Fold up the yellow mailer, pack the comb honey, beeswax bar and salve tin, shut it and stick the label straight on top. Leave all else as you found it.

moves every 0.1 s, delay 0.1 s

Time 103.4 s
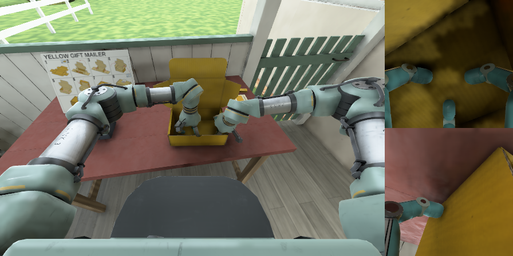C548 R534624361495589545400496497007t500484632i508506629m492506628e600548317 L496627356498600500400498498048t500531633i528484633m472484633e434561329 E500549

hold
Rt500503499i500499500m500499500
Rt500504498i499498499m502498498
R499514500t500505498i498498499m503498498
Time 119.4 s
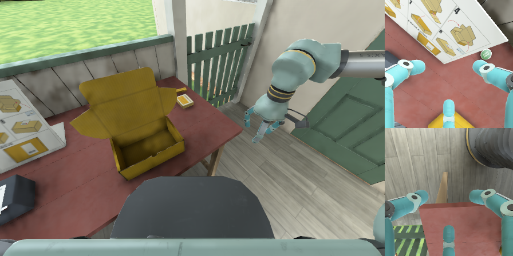C548 R558590328500600500400500494065t500459647i535520647m464520647e618523297 L341550336485598514468482593075t500546647i540477647m460477646e364519261 E500549

B512504445
B510503455
B508502467
B505501479
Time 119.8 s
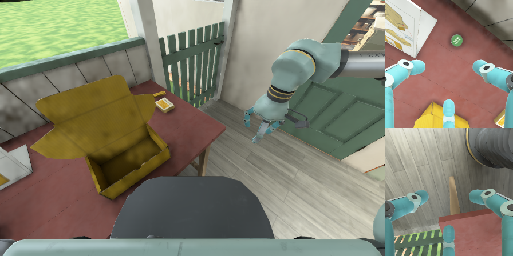C548 R558591328500600500400500494065t500459647i535520647m464520647e618523296 L341550336485598513468482593075t500546647i540477647m460477646e364519263 E500549

hold
hold
hold
hold
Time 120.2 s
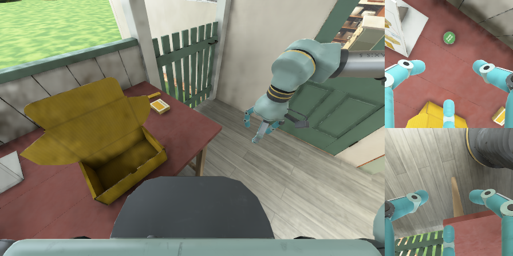C548 R558590328500600500400500494065t500459647i535520647m464520647e619523295 L341550336485598514468482593075t500546647i540477647m460477646e364519265 E500549

hold
L501503501
L496519504499500499500e496514504
L491537507e493524506
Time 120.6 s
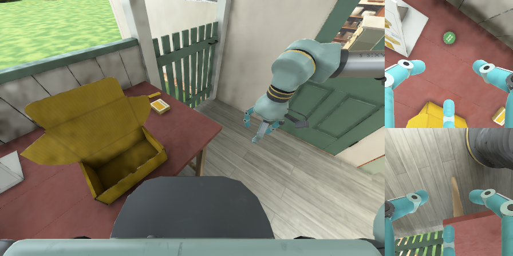C548 R558591328500600500400500494065t500459647i535520647m464520647e619523295 L341551336485598514468482593075t500546647i540477647m460477646e364519265 E500549

L487552510499500498500
L486558512499500498500
L486559512499500498500
L486559512499501498500
